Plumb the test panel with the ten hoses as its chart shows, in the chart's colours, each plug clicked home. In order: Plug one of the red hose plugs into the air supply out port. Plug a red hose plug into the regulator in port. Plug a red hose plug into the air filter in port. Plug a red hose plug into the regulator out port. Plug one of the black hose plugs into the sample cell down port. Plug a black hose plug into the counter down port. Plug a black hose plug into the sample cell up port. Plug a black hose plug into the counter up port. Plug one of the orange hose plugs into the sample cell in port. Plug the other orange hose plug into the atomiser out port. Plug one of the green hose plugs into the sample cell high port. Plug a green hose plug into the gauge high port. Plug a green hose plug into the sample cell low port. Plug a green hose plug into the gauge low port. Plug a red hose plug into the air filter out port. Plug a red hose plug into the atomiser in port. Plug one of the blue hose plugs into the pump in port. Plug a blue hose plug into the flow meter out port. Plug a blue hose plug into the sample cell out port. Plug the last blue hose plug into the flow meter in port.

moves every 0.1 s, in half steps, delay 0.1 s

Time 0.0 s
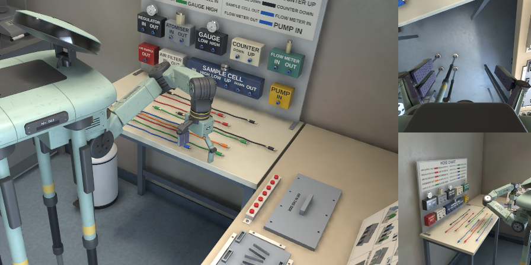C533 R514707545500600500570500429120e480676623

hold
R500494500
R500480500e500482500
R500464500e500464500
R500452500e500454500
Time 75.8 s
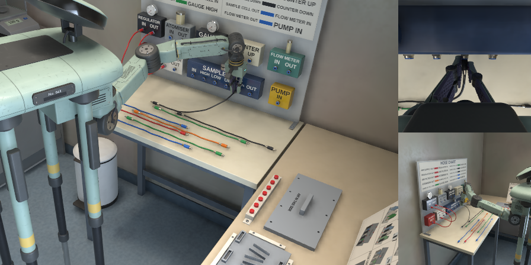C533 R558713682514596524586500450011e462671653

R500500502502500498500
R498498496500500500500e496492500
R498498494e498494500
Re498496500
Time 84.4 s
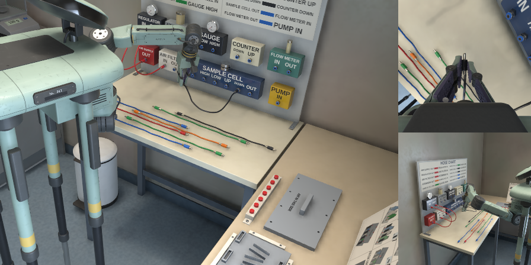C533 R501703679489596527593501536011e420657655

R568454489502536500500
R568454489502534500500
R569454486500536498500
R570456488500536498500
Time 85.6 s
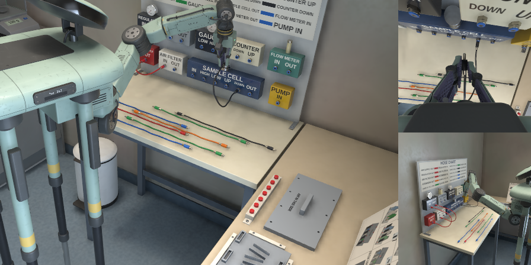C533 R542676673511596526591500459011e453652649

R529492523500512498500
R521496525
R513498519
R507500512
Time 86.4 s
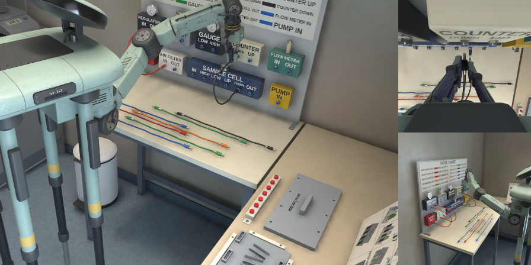C533 R550674679514596525587500450011e461653646

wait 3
R502500502500502500500
R502502506
R505502510500502500500e504496496
R505502512
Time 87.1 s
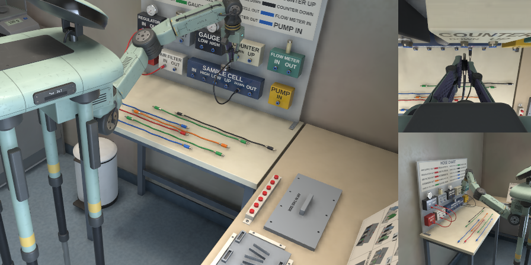C533 R550674680514596525586500449011e461654646

R506500510
R506500510
R505500510
R505500512
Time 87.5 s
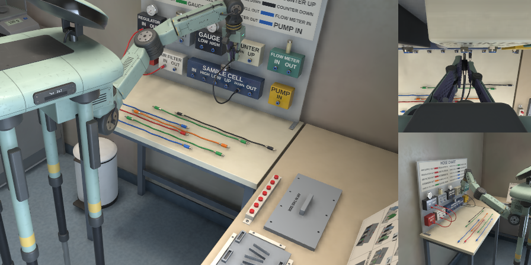C533 R551674682514596525586500449011e463653645

R509500514
R509502518502500498500
R511502523
R511504527506500496500
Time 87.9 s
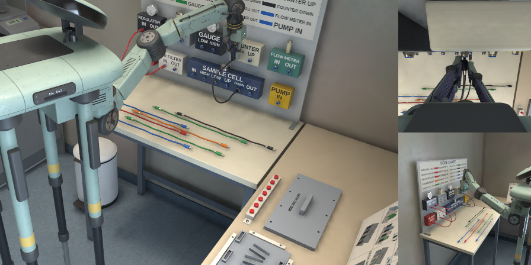C533 R552674684515596524586500448011e466654644

R512504529508500496500
R509504528508500496500
R511506527
hold
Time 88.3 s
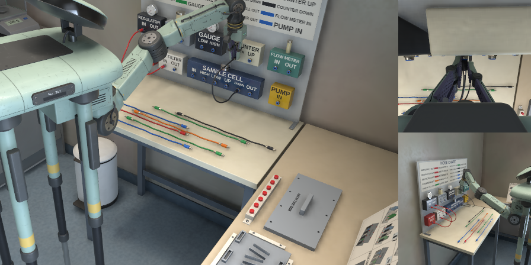C533 R553674685514596525586500448011e468654643

hold
R509504524
R507504518506500496500
R505502512504498496500
R502500504502498498500
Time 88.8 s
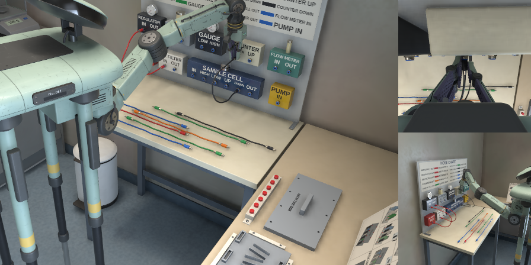C533 R553674685514596525586500448011e468654643

R500500500500500500500
R498500496
hold
R498498496
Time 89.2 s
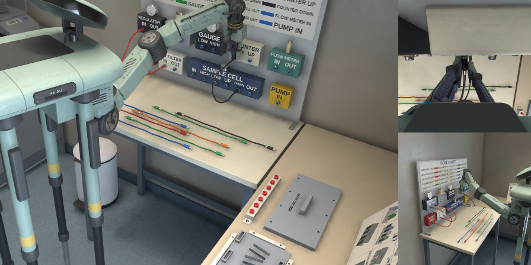C533 R553674685515596525586500449011e467654644

hold
hold
R498500496498500500510
R498500498498500500508
hold
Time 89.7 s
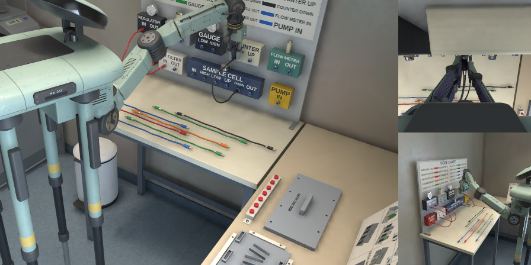C533 R553674685515596525586500449013e466654644

hold
R502500500
hold
hold
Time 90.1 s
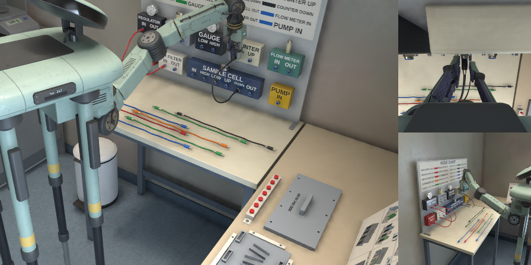C533 R553674685515596524586500448019e467654643

hold
R498494498
R496490494
R495482488500502500500
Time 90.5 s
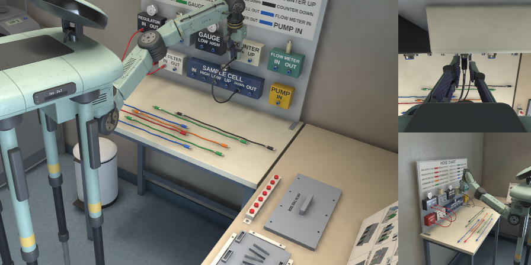C533 R553673684515596524586500449019e467654643

R497478480500506500500
R503478472500512500500e492484494
R508484464502520500500e492486496
R518496455502530500500e494496500
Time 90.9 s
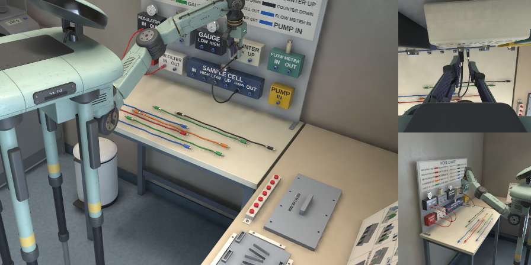C533 R553668678517596524581500441019e465651642

R525512449500536500500e498508506
R529526444500536500500e499516512
R531538440500538500500e499522516
R533546436498538500500e501526516
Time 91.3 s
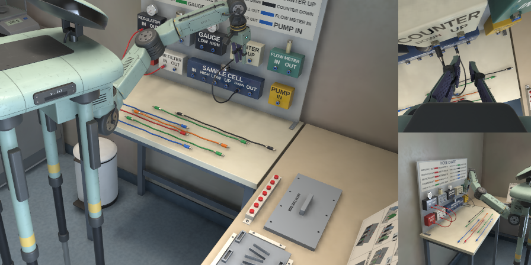C533 R558672668522596520564501423019e465653644

R533552436498538500500e507528514
R533554434498538500500e509532512
R533552434498538500500e512532507
R533552434500538500500e516532505
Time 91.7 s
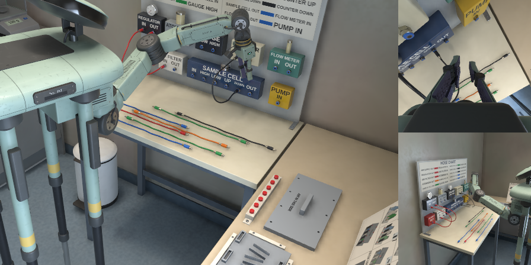C533 R566684654526596512539500408019e466659647

R533554434500538500500e520532503
R533552434498538500500e524532501
R533552436498538500500e526530497
R533554434500538500500
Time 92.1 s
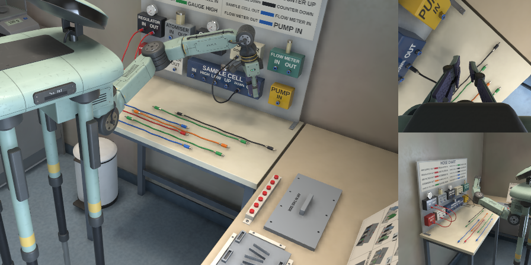C533 R574697637528596502508500400019e472667647

R533556434500538500500
R533558436500538500500
R533560438500538498500
R533560440498538498500
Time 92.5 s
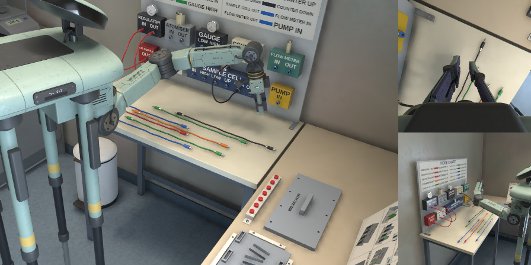C533 R580708625528596495482501402019e477674645

R533560442498538500500e537534480
R531556448500534500500e535526478
R526548455500530498500
R518532469500520498500
